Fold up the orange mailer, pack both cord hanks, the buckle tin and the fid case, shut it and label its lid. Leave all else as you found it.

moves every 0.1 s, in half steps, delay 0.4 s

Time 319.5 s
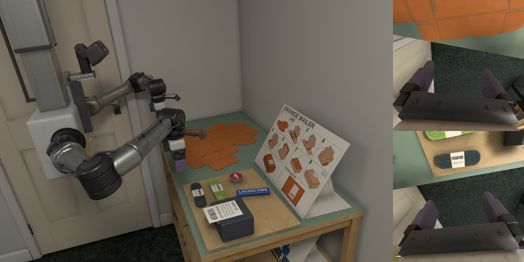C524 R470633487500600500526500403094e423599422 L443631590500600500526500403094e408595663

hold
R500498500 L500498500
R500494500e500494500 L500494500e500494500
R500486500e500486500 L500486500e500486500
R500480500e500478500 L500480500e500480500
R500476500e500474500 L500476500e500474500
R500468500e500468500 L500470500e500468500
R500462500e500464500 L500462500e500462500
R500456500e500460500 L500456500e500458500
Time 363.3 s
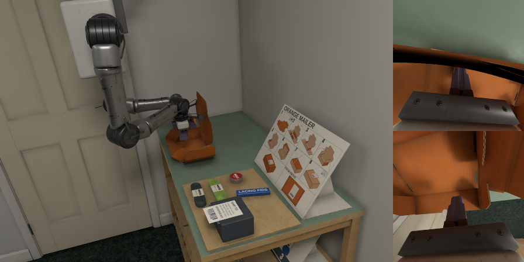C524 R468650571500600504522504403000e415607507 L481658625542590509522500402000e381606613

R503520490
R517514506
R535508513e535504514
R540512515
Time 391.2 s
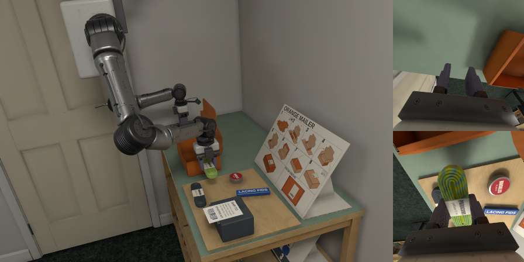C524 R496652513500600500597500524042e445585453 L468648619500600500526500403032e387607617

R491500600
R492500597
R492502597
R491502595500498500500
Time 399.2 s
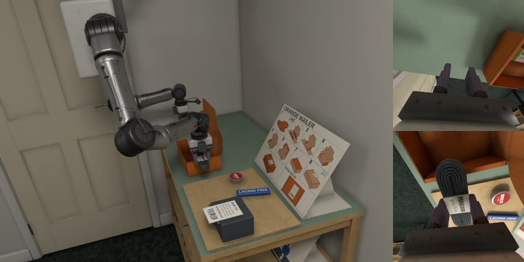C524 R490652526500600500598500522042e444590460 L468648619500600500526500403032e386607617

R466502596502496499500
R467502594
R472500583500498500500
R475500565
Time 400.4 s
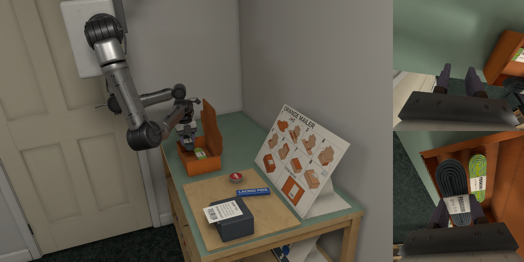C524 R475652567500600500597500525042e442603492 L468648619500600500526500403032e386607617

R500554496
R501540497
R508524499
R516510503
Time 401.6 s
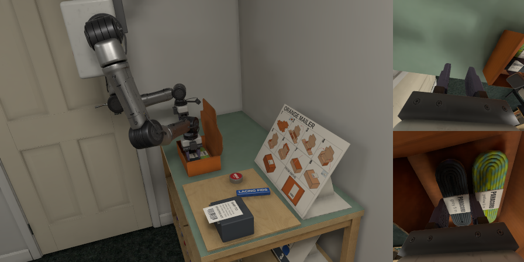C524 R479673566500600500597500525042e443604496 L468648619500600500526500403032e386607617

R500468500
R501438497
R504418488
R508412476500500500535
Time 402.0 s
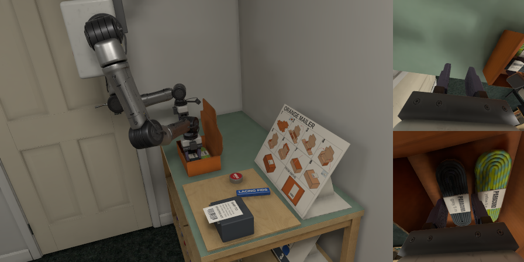C524 R479672566500600500597500525050e443604496 L468648619500600500526500403032e386607617

R514434448
R522464421
R526486405
R529496401
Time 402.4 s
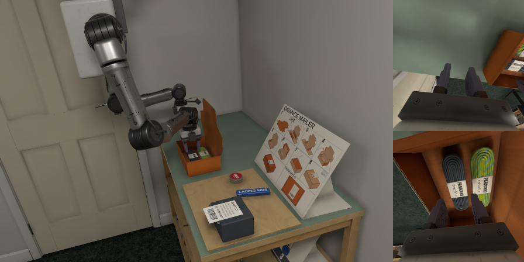C524 R480656563500600501597500525050e445602490 L468648619500600500526500403032e386607617

R528500404
R527502402e493468430
R527502402
R528502404
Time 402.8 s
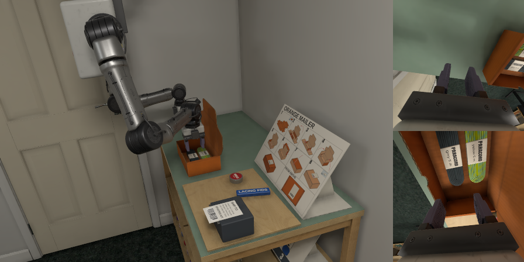C524 R485651544500600501597500525069e446597473 L468648619500600500526500403032e386607617

R540504408
R552508416
R570512437
R584518457
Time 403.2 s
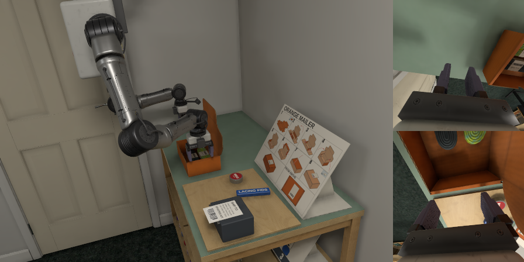C524 R492651523500600501597500525085e445589458 L468648619500600500526500403032e386607617

R593522486
R589524509
R577522518
R564516516
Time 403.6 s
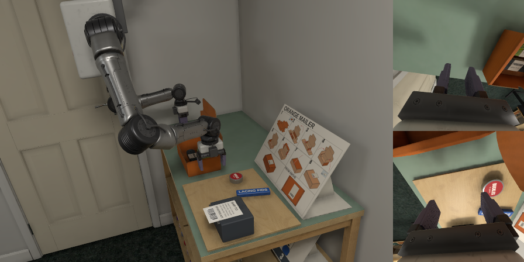C524 R507654508500600501597500525085e450584454 L468648619500600500526500403032e386607617

R536510510
hold
hold
hold
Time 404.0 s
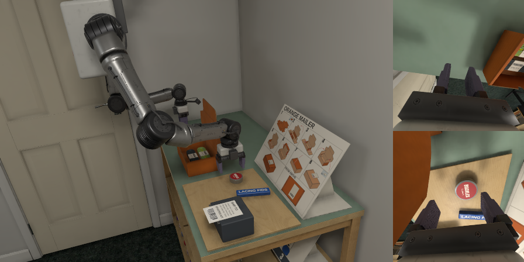C524 R524659510500600501597500525085e461586465 L468648619500600500526500403032e386607617

R502532499
R504562499
R502562499
R502548499
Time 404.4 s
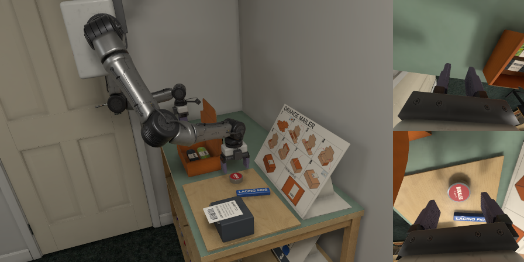C524 R525659511500600501597500525085e462586466 L468648619500600500526500403032e386607617

R501526497
hold
hold
R500500500500498500467
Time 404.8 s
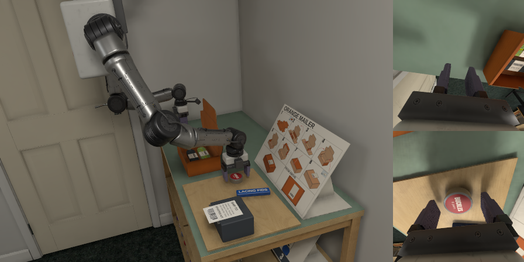C524 R526672510500600500597500525085e463589473 L468648619500600500526500403032e386607617

hold
hold
hold
hold
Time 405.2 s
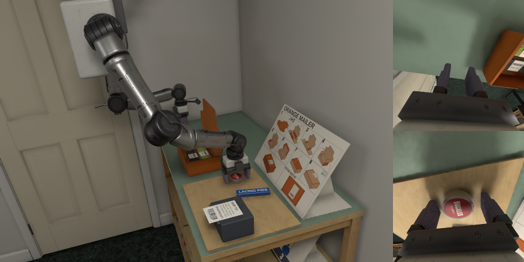C524 R526673511500600500597500526085e463590473 L468648619500600500526500403032e386607617

hold
hold
hold
R500494500
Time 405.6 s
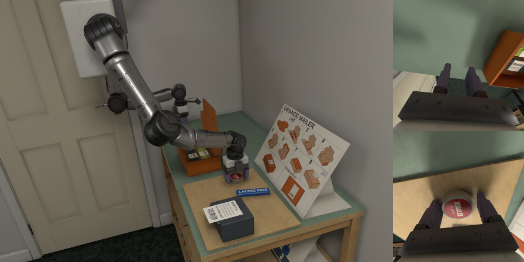C524 R526673511500600501597500526063e463590473 L468648619500600500526500403032e386607617

R499464498500500500496
R494434496
R469424491
R437432485e456484433
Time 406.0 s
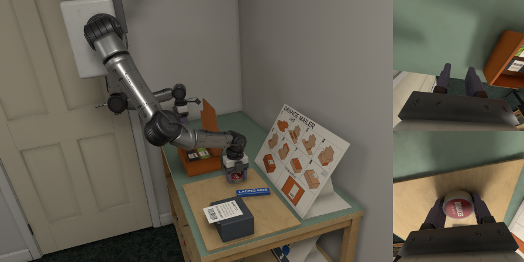C524 R526672511500600501597500526056e463590473 L468648619500600500526500403032e386607617

R411452486
R402472494
R403482520
R412486550
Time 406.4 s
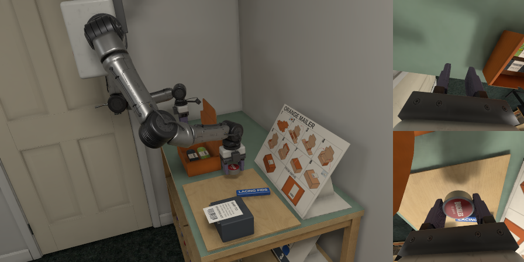C524 R519657509500600500597500526056e458586461 L468648619500600500526500403032e386607617

R434492581
R458496597
R477500603
R486502604
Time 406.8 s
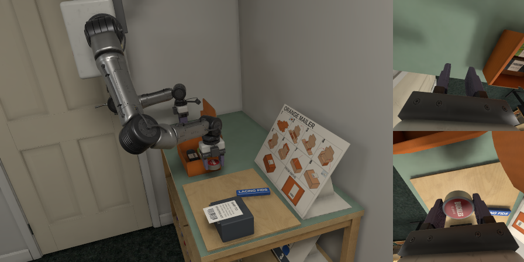C524 R499652513500600500597500526056e447585453 L468648618500600500526500403032e386607617

R488502592
R491502572
R496500540
hold
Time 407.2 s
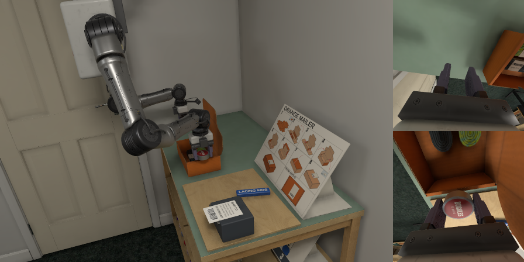C524 R492652535500600500597500526056e448594467 L468648619500600500526500403032e386607617

hold
R499500498
R498506501
R500534500
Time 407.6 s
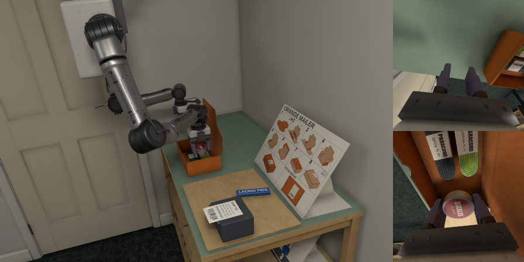C524 R490652545500600500597500526056e449597475 L468648619500600500526500403032e386607617

R499564498
R499576498e485512523
R499574498
R500562500
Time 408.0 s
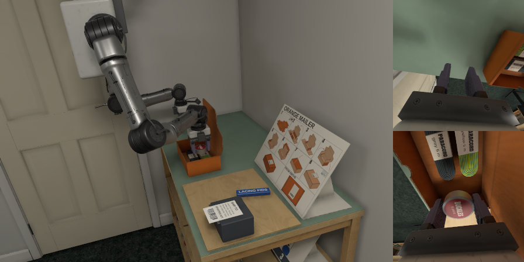C524 R490655545500600500597500526056e448597476 L468648619500600500526500403032e386607617

R502546499499500498510
R502522499500500500508
R500506500500500500500
hold
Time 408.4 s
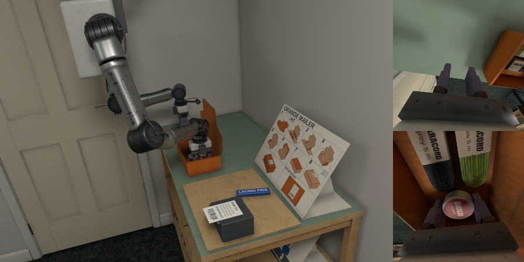C524 R490671545500600500597500526056e446599481 L468648619500600500526500403032e386607617

hold
hold
R500494500
R500464500
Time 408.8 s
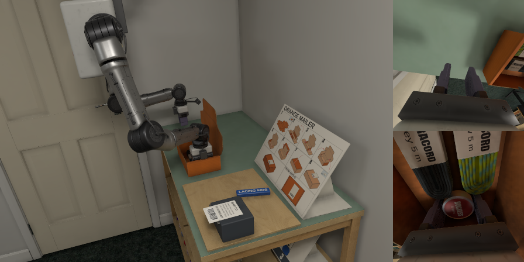C524 R490674544500600500597500526066e446600482 L468648619500600500526500403032e386607617

R501430497
R503408486500502500500
R504406471500508500494
R508434441500530500500
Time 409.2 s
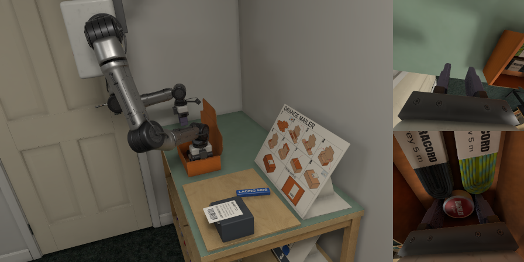C524 R490671545500600500597500526064e446599481 L468648619500600500526500403032e386607617

R510466415501554502500
R512488397499562503500
R516498391498562501500
R527504391500562500500e464482456
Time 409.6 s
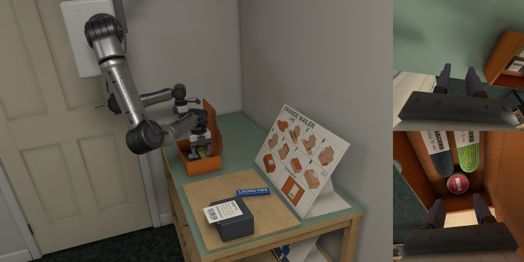C524 R491653538501600501599499516058e446596470 L468648619500600500526500403032e386607617

R535506395500560500500e471486468
R543506400500560500500
R550506402500560500500
R553506403500560500500
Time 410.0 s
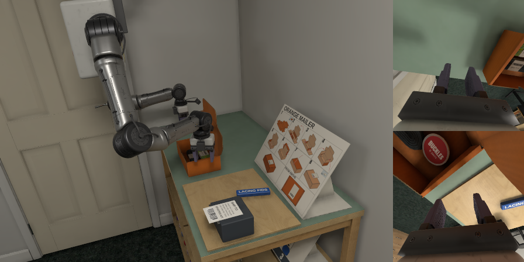C524 R496651515500600500595500469058e438591459 L468648619500600500526500403032e386607617

R555506409497560499500
R566510426497562499500
R580514446500566500500
R593518480500564500500
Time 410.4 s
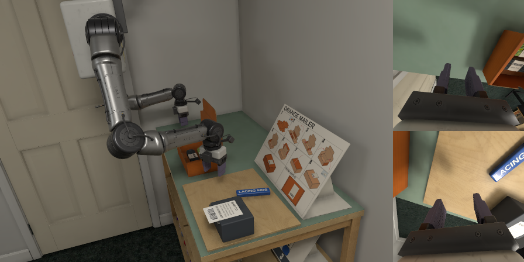C524 R506653492500600501570501429058e436589455 L468648619500600500526500403032e386607617

R600520509499560498500
R592520523497552499500
R572514522498542501500
R542506514500522500500
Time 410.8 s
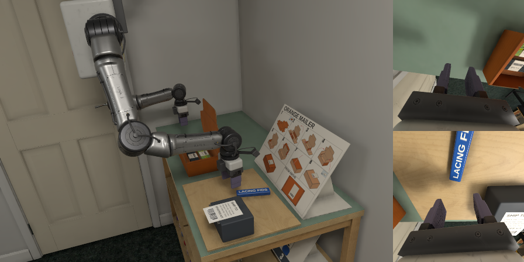C524 R523656480500600501529501404058e446591462 L468648618500600500526500403032e386607617

R513502506499506498500
hold
hold
hold
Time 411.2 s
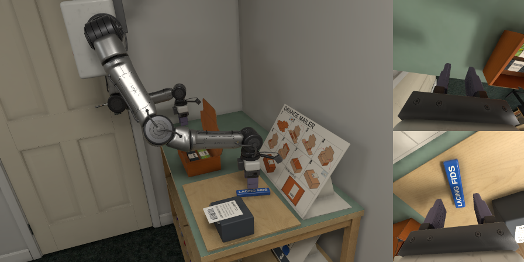C524 R539659484500600501498501400058e460592475 L468648619500600500526500403032e386607617

hold
R502532499
R502562499500498500500
R501564502
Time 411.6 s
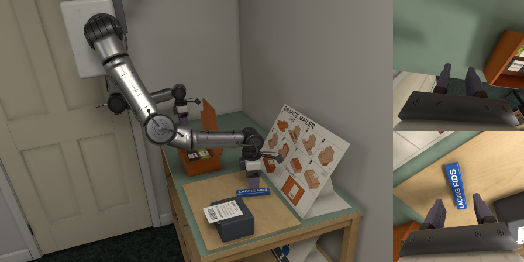C524 R539659484500600500498500400058e460592475 L468648619500600500526500403032e386607617

R501548502500498500467
R500526500
R500508500
hold
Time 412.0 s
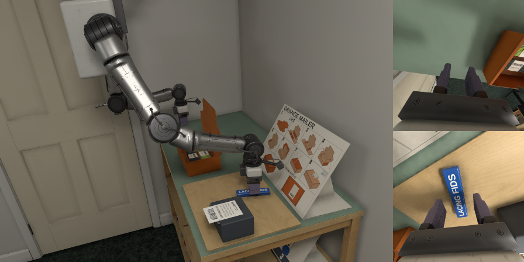C524 R539669484500600501498501400058e464592479 L468648619500600500526500403032e386607617

hold
hold
hold
hold
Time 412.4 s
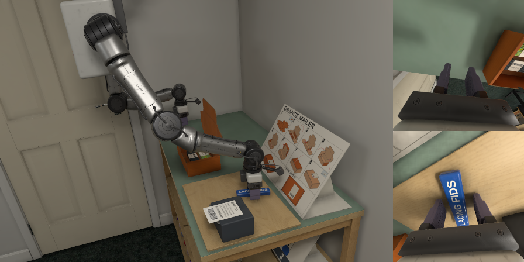C524 R539673484500600500499500400050e465592481 L468648619500600500526500403032e386607617

hold
hold
R500494500500500500496
R499466498
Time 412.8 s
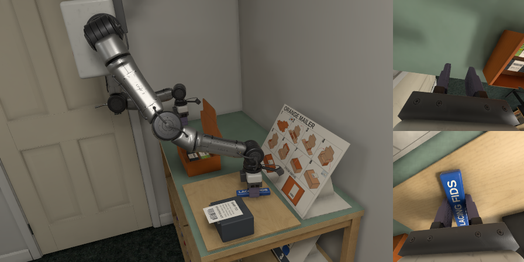C524 R539673484500600500499500400029e465592481 L468648619500600500526500403032e386607617

R492438497500498500500
R469426491500490500500
R441432486500480500500
R418454482500472500500
R405476487501466502500
R405488510501462502500
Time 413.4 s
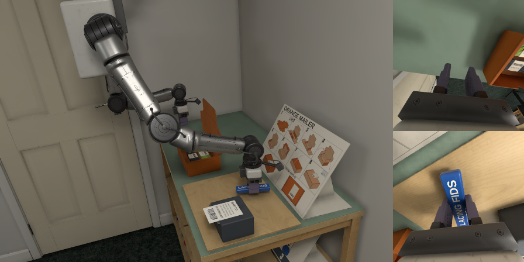C524 R538663484501600500501500400029e458592474 L468648619500600500526500403032e386607617

R412490540501462502500
R427492568501464502500
R443494586501464502500
R449494592500466500500
